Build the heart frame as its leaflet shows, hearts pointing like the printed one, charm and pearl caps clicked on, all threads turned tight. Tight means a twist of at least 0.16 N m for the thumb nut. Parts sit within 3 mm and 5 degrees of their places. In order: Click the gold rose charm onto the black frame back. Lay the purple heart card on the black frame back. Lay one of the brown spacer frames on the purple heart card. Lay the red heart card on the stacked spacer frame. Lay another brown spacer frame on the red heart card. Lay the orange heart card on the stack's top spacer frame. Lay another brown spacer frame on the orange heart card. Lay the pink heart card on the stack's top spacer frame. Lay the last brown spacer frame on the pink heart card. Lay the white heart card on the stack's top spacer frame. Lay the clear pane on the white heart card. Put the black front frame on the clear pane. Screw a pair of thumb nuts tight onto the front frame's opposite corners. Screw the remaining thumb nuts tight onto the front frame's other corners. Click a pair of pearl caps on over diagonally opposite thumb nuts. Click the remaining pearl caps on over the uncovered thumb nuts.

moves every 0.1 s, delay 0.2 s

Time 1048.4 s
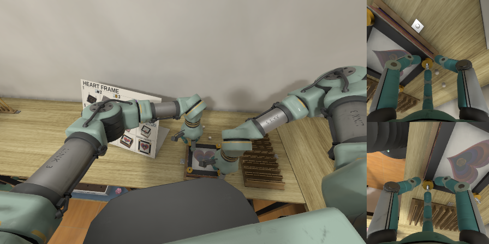C550 R537649308500600500530500595034t500475647i522512647m478512647e596555322 L507649343501600500408501539034t500525647i521487646m478488647e445574312

R499499499500440500500e501500500 L499501499t500494500i496502500m505502500
R499502499500454500500 L500500498t500494500i496502500m505503500
R500504499500472500500 L500499499501504500500t500495500i496502500m504503500
R500504499 L500499498500523500500t500500499i496502500m500501499
L499499498500546500500t500495497i496502498m505503497
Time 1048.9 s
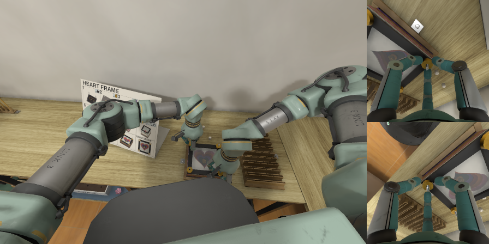C550 R537649307500600500471500596034t500475647i522512647m478512647e596555322 L507649343500600500408500539022t500518647i518490646m484490647e446574312

Rm500501500 L499499498500564500500t500490495i491506495m512506494
L499499499500574500500t500485494i486509492m519508491
L499498498500577500500t500490496i492508495m515504494
L499498498500579500500t500490496i491512494m517501493
L499498498500579500500t500489495i490514493m520501492
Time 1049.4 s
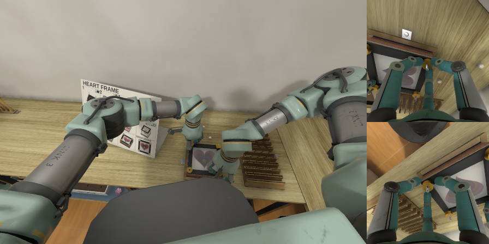C550 R537650307500600500460500592034t500475647i522512647m478512646e596556322 L507649343500600500442500581018t500515646i514488646m483495646e447571313

L499498498500579500500t500488494i489516491m522501490
Ri499501500m500502501 L499498498500579500500
L499498498500580500500m521501491
L499498499500580500500m521500491
L498498499500580500500
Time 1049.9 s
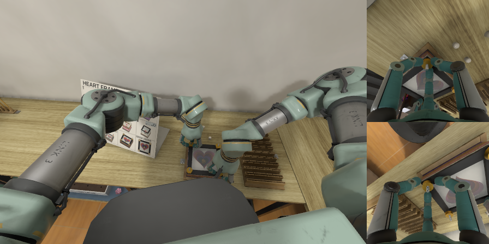C550 R537650307500600500460500592034t500475647i522512647m479512646e596556322 L508649343500600500540500592018t500515646i514489646m484495646e448565314

L498498499500580500500i489517491m522498491
L498498499500580500500i491521491m523496491e505495501
L498498500500580500500
Rm498501501 L498499501500580500500
L498499501500580500500
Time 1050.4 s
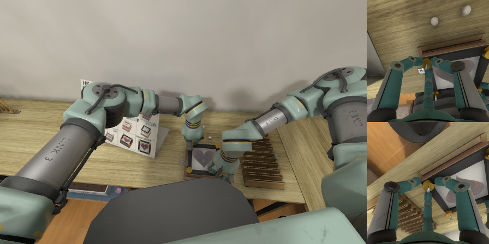C550 R537650308500600500460500592034t500475647i521513647m480513647e595556322 L508649342500600500599500512018t500515646i515489646m485494646e449561314

L499499500500576500500t499486493i490520490m519500491
Ri501500500m498501500 L499498501501557500500t499487494i486514491m519501491
hold
Rm497501501 Li487508493m515508492
Rm497501501 L498498500500506500500i487505493m516509491
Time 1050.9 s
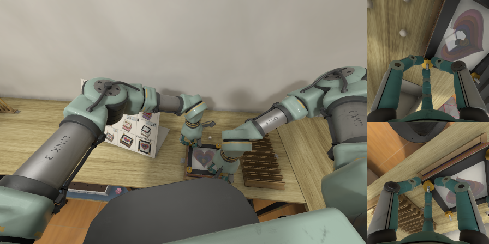C550 R537650308500600500460500592033t500475647i521513647m479513646e596556322 L508649343500600500564500423018t500516646i517495645m489487646e451559315

hold
Li487505494m517509491
hold
Rt500505500i497498501m501498501 Lt500490495i490503495m513508493
R499498499t500506500m503498501 L498498499t500497498i497501498m505503498
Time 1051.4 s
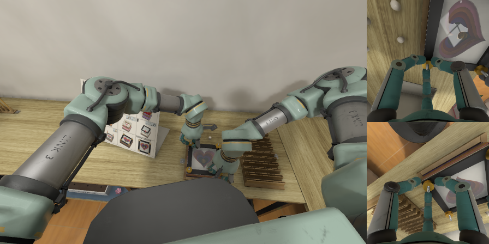C550 R536650308500600500460500592034t500475647i521513646m479513646e595556322 L508649343500600500553500415018t500516647i516496645m486488647e451558314

R500497499t500506499i496497500m503497500 L498497499t500501500i501500500m500499500
R500498498t500506500i495497500m505497500 Lt500502500i502499500m499498500
Rt500505500i495497500m505497500 L498497499500497500500t500503500i503499500m498498500
Rt500499500i495497500m505497500 L498498499500483500500t500503500i503498500m497498500
R499499499501500500500t500499499i499500499m505497499 L499498499500467500500t500507500i505495501m495499500
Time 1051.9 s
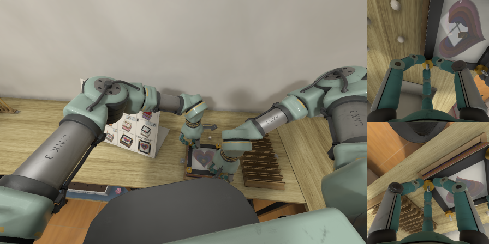C550 R537649307500600500460500592023t500482647i518510647m482510647e595555322 L508649343500600500553500415023t500519647i518495645m484487647e451558314

Rt500506498i494496497m505497497 L499498498500453500500t500505500i502495501m496500500
Rt500511496i488493493m511494494 L500498498500446500500i501495501m497501500
Rt500512496i486492493m512493493 L499498498501444500500
L499499499501446500500m499501500
L499502499500460500500
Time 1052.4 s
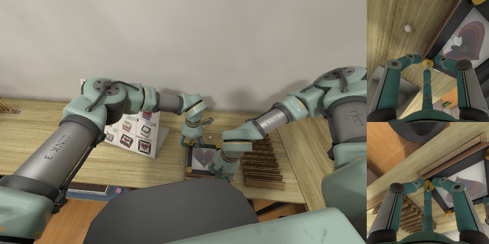C550 R537649307500600500460500592019t500483647i516509647m485509647e596555322 L508649343500600500586500449033t500525647i521489646m479486647e451559314

R499498499500504500500i487493493m512493493 L499504499500476500500
R499498499500523500500 L499504499
R500498499500546500500
R500498499500564500500i486494494 Li500499500m499501500
R500498499500574500500i485496494m511491494
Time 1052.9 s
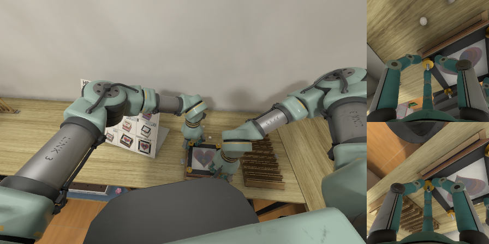C550 R537649307500600500470500595018t500484647i516508647m485510647e596556322 L508649343500600500599500489033t500525647i521488646m479487647e450560314

R500498499500577500500t500510495i481498492m511487493
R500499500500579500500t500512494i479498490m512485491 L499502499m498501500
R500499500500580500500t500513493i477498489m513483490 Lt500501500
R500498499500580500500i477499489m512483490
R500498499500580500500i477500490m512483490
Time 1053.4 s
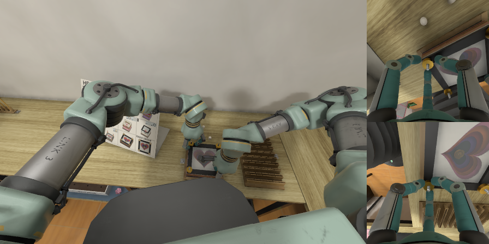C550 R536649308500600500561500579018t500485647i518506647m487512646e601566317 L508649343500600500599500490033t500525646i521488646m479488646e450561314

R501498499500579500500m511483491
R500498499500579500500 Lm498500501
R500498499500580500500t500515493i482492491 Lt500501501
R500499499500580500500i480494490m512489493
R500499499500580500500t500513494i486492493m509489494
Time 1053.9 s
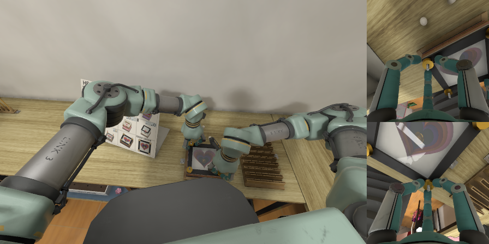C550 R536649308500600500599500488018t500483647i516510647m486508646e605576312 L508649343500600500600500490033t500525646i521488646m479488646e450561314

R500500499500580500500t500515493i485491492m509486493 Lm498500501
R500501499500580499500t500516492i482493490m509483492
R500503498499580500500t500508496i488492493m509495495
R499504499499576500500m510495495 Lt500502501
R500504499499557500500t500508496i487494493m510493494 Lm498499501
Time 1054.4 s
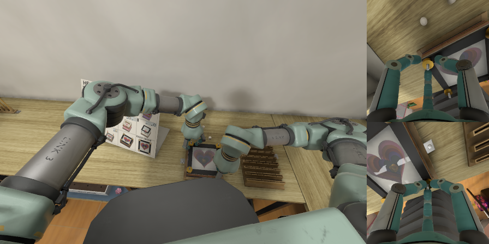C550 R537648308500600501539501408010t500488645i513507645m488507645e607585307 L508649343500600500600500490033t500525646i521488646m478488646e450561315

Ri485495493m510491494
Rt500509496i484496492m510489493
R500504498
R500504498500502499500
hold
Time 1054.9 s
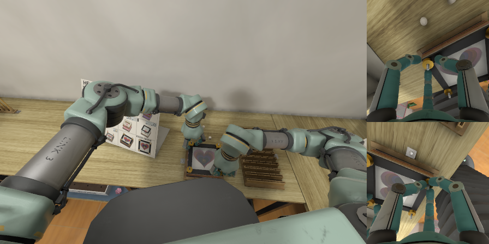C550 R537648308499600500481500402011t500489644i515502645m491511644e607591303 L508649343500600500600500490033t500525647i521488646m478488646e450561315

Lm498498502
hold
Rm510490493 Lt500497500i497502500m502501501
Rt500503498i488500495m505493496 L499500499t500495500i496502500m505502500
R500503498t500494501i498506499m496499500 L499498499t500494500i496502500
Rt500487502i505510501m489503502 Lt500495500i496502500m505503500
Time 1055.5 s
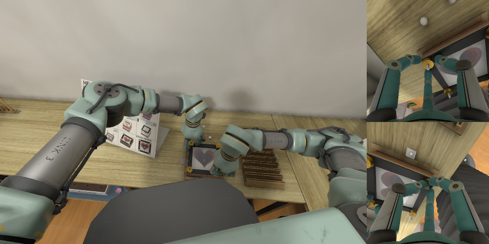C550 R537648308500600501479501402011t500489644i516502645m492512644e606591303 L508649343500600500600500490032t500524647i520488646m479488647e451561315

R500503498t500486503i507511502m488503503 Lt500495500i496502500m505502500
R499504498t500484504i509509503m487503503 Lt500499500i496503500m505503500
R498504498t500494501i504504501m494500501 L499499499501503500500t500499499i499501499m502501499
R498503498t500499500i501501500m498499500 L499499498501518499500t500493497i492505496m509505496
Rt500502500 L499499498500536499500t500486493i485509491m516508490
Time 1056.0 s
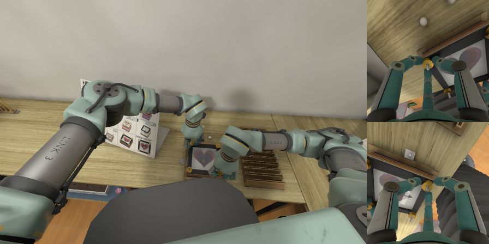C550 R537649308500600500479500402035t500474647i522513647m479514647e606591302 L507649343500600500599500490022t500519647i516490647m484491648e450560314

Ri499499500m500499500 L499499499500550500500t500482491i480512488m521511487
Rt500505498i495497498m505496498 L499499499500558500500
Rt500508497i490494496m509494496 L499498499500560500500t500484492i482514488m520508488
Rt500506498i492495497m507495497 L499498499500559500500i484516489m521505489
Rt500497502i504502502m496502502 L499498499500544500500i486519489m522502490
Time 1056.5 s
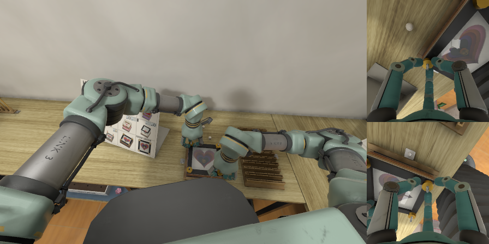C550 R537650308500600501479501402030t500476646i520512646m481511645e606592302 L507649343500600500582500443017t500517646i512487646m484497646e450559314

Rt500494503i507504503m493504503 Li489521489m523499490
Rt500493503i507504503m493504503 Li491524489m523496490
Rt500493502i503502500m494503502 Li491526489m523495491
Rt500494502i501500500m495503502 Li491527488m522493491
Rt500494502m495503502 Li491528488m521492492
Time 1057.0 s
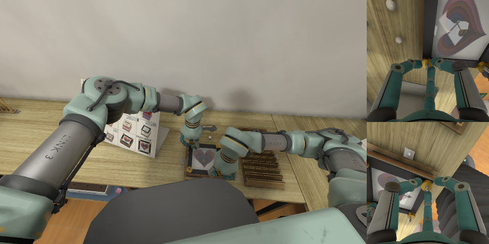C550 R537650308500600501480501402031t500477646i522513647m480511646e606592303 L507650343500600500548500412016t500516646i510485645m486501644e451558315

Rt500502501i496498500m500500501 Lt500488495i490520491m515496494
R500499500t500504501m503498501 L502496501t500496499i496506498m505499499
R500498500t500505500i495498500 Lt500501500i500499500m499500500
Rt500506500i496497500m504497500 Lt500502500i502499500m498499500
Rt500507500i496497500m505497500 L501496500501497500500t500503499i504499500m498497499
Rt500501500i496497500m505497500 L501497499501482500500t500503499i505499500m498497499
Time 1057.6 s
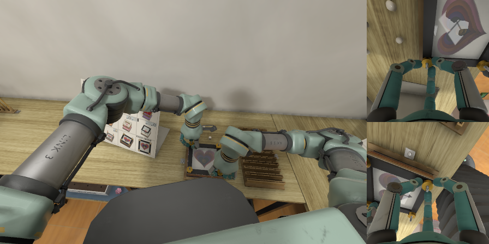C550 R537650308500600500480500402026t500479647i518511647m481511647e606592302 L507649343500600500547500412020t500518647i511484646m484502645e451558315

Rt500500499i499500500m505497500 L500497499501465500500t500505500i506501501m494492501
Rt500508496i492495496m508495496 L500498498500450500500t500505500i506503500m494488501
Rt500515493i485491491m515492491 L499499498500443500500t500503501i505503501m496488502e497510499
Rt500517492i482489489m517490489 L499499498500440500500i504502500m499494501
Rt500513494i486491492m514492492 L499499498500443499500m501498501
